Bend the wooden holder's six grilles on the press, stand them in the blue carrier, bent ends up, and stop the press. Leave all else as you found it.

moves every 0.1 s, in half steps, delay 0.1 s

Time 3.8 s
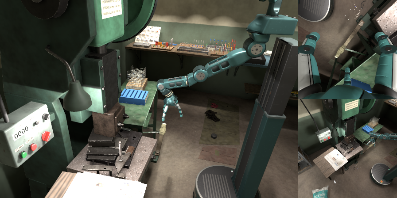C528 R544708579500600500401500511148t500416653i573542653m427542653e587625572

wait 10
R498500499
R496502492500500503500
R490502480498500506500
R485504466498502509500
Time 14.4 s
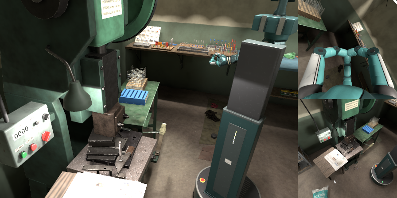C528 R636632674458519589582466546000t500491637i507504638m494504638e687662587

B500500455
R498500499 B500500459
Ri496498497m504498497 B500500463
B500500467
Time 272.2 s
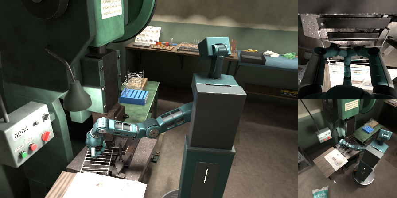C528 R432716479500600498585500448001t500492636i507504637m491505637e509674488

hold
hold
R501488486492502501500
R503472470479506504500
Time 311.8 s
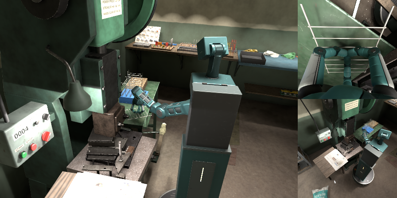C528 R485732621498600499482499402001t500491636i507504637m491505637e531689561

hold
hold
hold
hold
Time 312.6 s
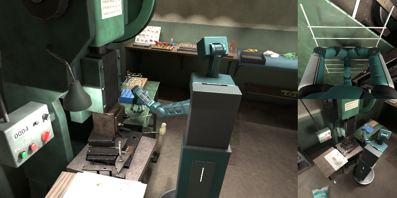C528 R485731621498600499482499402001t500491636i507504637m491505637e530689561

hold
hold
hold
hold
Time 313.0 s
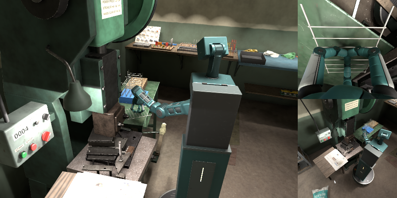C528 R485731621498600499482499402001t500491636i507504637m491505637e530689561

hold
R498492489499496502500
R498482473499492502500
R497470450499484502500
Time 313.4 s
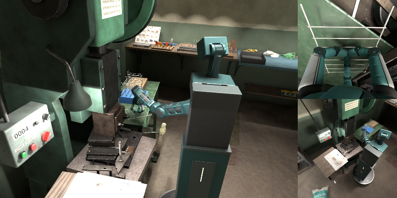C528 R485731620497600499483498402001t500491636i507504637m491505637e531689560

R496462432498476503500
R496460415496472505500
R500462403499468504500
R505470394501466506500
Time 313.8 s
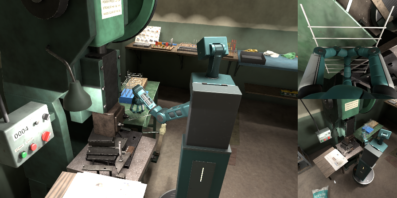C528 R484723606495600497498497400001t500491636i507504637m491505637e532697554

R508478386502464504500
R510486380504462505500
R515492376505460506500
R519498372505458506500
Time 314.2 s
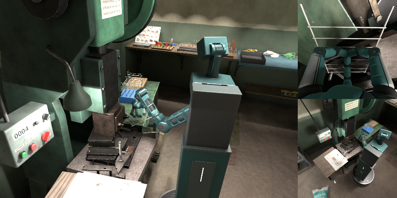C528 R485718582491600498525501403001t500491636i507504637m491505637e535707541

R521502368505458506500
R524506368507458508500
R525508366506456509500
R524508364501454508500
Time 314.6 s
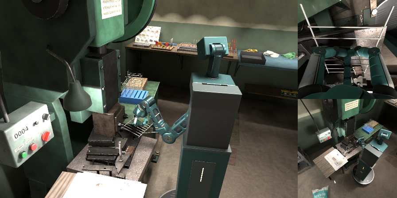C528 R489718554486599501553508416001t500491636i507504637m491505637e542717526

R524508364498454506500
R520508363496454505500
R514506364494454505500
R507498368491454506500
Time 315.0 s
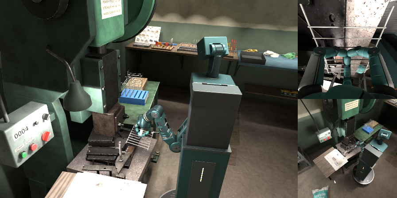C528 R494720524481598496578513439001t500491636i507504637m491505637e552723514

R499486374490458507500
R486466385490462510500
R478446396491466516500
R467424410492472521500
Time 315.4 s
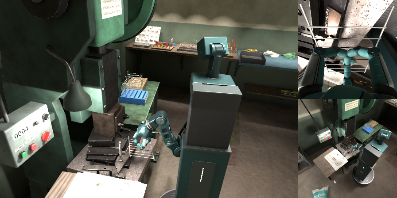C528 R494716497478596485592515465001t500491636i507504637m491505637e552722505

R459406424494476525500
R453398433494480525500
R446398435494484525500
R437404438493488520500
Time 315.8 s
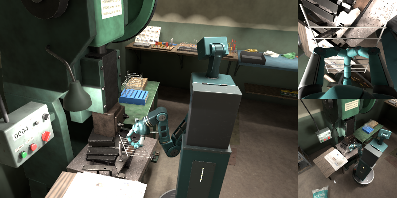C528 R485697479466591475593530481001t500491636i507504637m491505637e538714496

R430416440493490512500
R421436441495494504500
R417456443496498495500
R416482452497502488500
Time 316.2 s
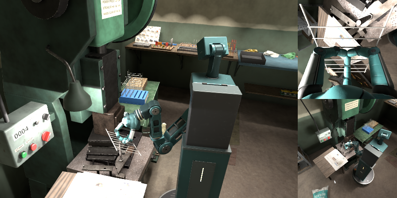C528 R469679466460586469591538487001t500491636i507504637m491505637e525700488

R419508462499506482500
R425536474502512477500
R431558486506516475500
R440578503508522473500
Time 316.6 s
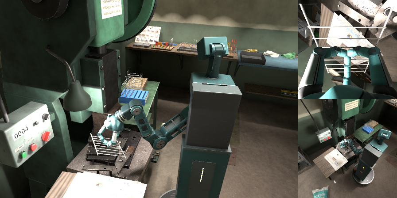C528 R452680457471591471595525483001t500491636i507504637m491505637e517688484

R448592519510526473500
R458602533513528472500
R465606544515530474500
R475604551515530476500
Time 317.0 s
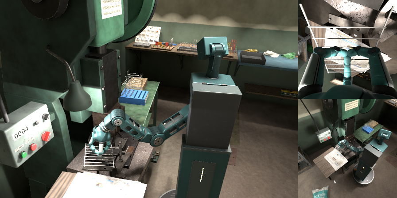C528 R441698460487597481595507468001t500491636i507504637m491505637e514684484

R483596550514526481500
R490574540511520486500
R495546526507512490500
R499520512504506498500
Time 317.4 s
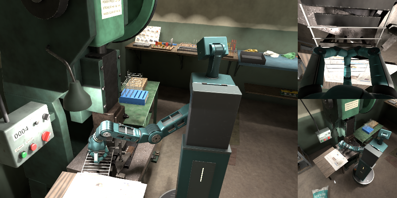C528 R437718470500600492587496451001t500491636i507504637m491505637e512681486

hold
hold
hold
hold
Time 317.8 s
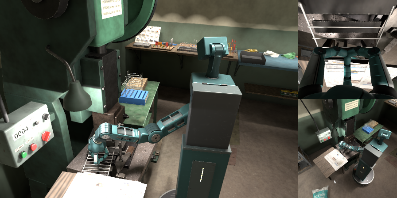C528 R437721471501600494586496449001t500491636i507504637m491505637e512681486

hold
R501504506
R503510510
R502514514500500503500
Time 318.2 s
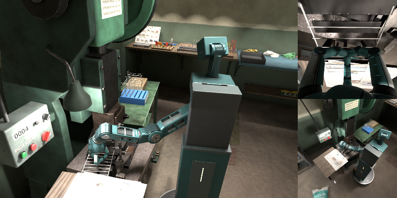C528 R437721472501600494586496449001t500491636i507504637m491505637e512681487

R501516518
R502514521506500502500
R500510520510500500500
R498506516511500498500
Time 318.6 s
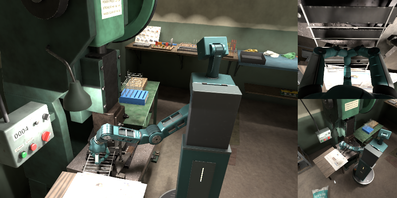C528 R437724475499600496586499449001t500491636i507504637m491505637e513685488

R498504516508500499500
R499504514
R499504512
R500504507t500504497m506496496
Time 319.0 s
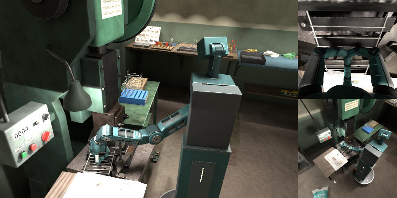C528 R437725479500600501586501449001t500491636i507504637m491505636e513684489

Ri494496495m507496495
hold
Rt500505496i493496494m508495494
R500504503i492495494m509495494
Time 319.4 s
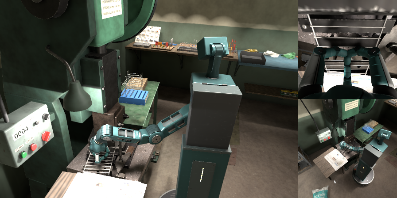C528 R437726479500600501586501449001t500492636i507504637m491505636e513685489

hold
hold
hold
hold
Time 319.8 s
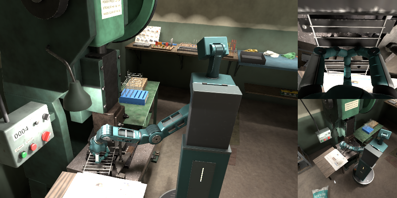C528 R437726479500600501586501449001t500492636i507504637m491505636e513685489

hold
Rt500501497i498499496m504498496
R499506504t500495499i504502499m498501499
Rt500493500i507504500m495503500
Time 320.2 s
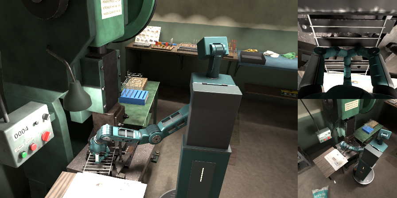C528 R437726479500600501586501449001t500491636i507504637m491505636e513685489

Rt500493501i507504501m494503502
Rm495503502
hold
R501504498m496502502
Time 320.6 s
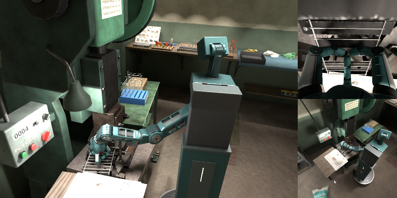C528 R436726480500600501586501449013t500484636i512507636m488507635e513684489

Ri502501501
Ri502501501
R501502498m497502503
R501496498t500500501i502501502
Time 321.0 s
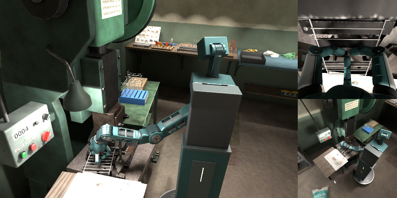C528 R436726480500600501586501449015t500484636i513508636m487508636e513684489

R501488498
R501480496i501501501
R500476493i500500499m501499499
R500478493i499499499
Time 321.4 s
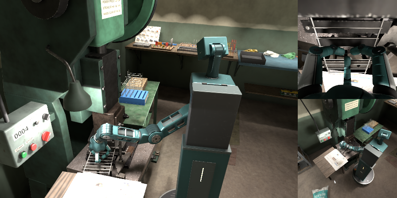C528 R437723480500600502586501449018t500484637i515509637m484509638e512684489

R499484494t500500499m502499498
R500492497
hold
hold
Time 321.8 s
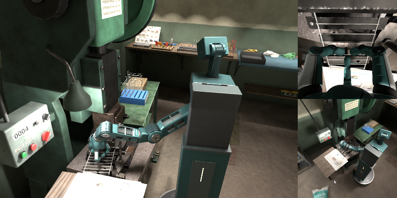C528 R436720478500600502586501449016t500484636i514508637m486508637e512682488

hold
hold
hold
R500506500494502501500
